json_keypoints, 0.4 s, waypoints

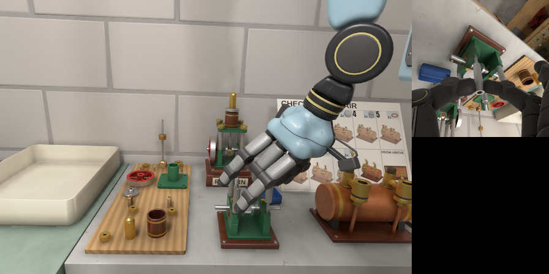R 414 326 141, 14 38 -92, -79 59 12, 8, tips 0 -19 157, 30 95 176, 0 13 160, -30 94 176. Base. Camera -63 310 376, 91 29 -29, 32 -95 4
{"arm": {"points": [397.4, 280.9, 251.2, 425.2, 317.7, 139.5, 402.7, 334.5, 143.0], "thumb": [0.0, -18.6, 157.2], "index": [30.3, 94.9, 175.9], "middle": [0.0, 13.0, 160.0], "ring": [-30.3, 94.1, 176.1]}, "base": [0.0, 0.0, 0.000]}

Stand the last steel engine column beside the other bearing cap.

{"arm": {"points": [397.3, 281.3, 223.4, 422.0, 320.5, 112.3, 406.1, 332.3, 114.8], "thumb": [0.0, -17.6, 157.2], "index": [30.3, 94.6, 176.1], "middle": [0.0, 12.0, 160.0], "ring": [-30.3, 94.2, 176.0]}, "base": [0.1, 0.0, 0.000]}
